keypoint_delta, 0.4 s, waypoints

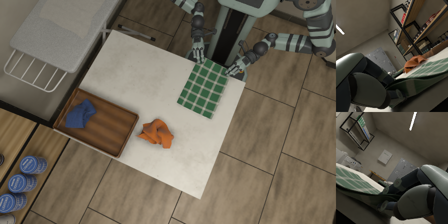R 157 1038 549, 13 62 -77, -22 -74 -63, 0, tips 12 30 106, 21 40 105, 4 43 106, -8 34 50. L 280 1040 487, -70 61 -37, 36 74 56, 0, tips 10 -30 105, 14 -42 105, 2 -40 106, -8 -36 47. Base. Camera 1065, -1 96 27, 100 1 0

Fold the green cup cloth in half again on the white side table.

R475443445520536550521543542t503523491i496490495m500489494r500501498 L474442441522534554515541551t504477491i502511496m502509495r500501500 B500500500
